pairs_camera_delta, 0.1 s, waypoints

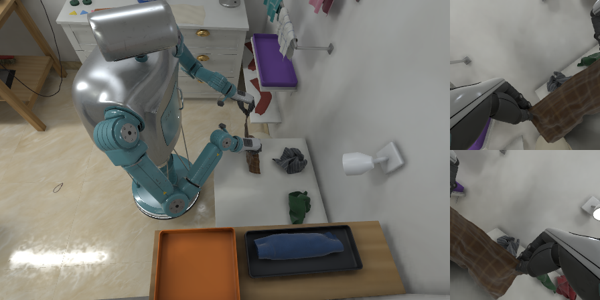R 125 3 1036, 19 36 91, 98 -15 -14, 0, tips 15 39 125, 21 48 125, 5 46 125. L 110 -182 1144, 20 60 77, -98 15 14, 0, tips 13 -42 125, 23 -48 125, 5 -50 125. Base. Camera 1079, 8 -51 -86

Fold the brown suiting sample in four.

R: position x=-36 y=+9 z=+11 rotation rx=-0.3 ry=-0.7 rz=+0.4 thumb thumb_x=+2 thumb_y=+20 thumb_z=-7 index index_x=-2 index_y=-12 index_z=-5 middle middle_x=+0 middle_y=-6 middle_z=-3 | L: position x=-37 y=+8 z=+11 rotation rx=+0.2 ry=+1.3 rz=-1.1 thumb thumb_x=+4 thumb_y=-19 thumb_z=-7 index index_x=-4 index_y=+12 index_z=-5 middle middle_x=+0 middle_y=+6 middle_z=-3 | base forward=+0 left=+0 turn_left=+0.0
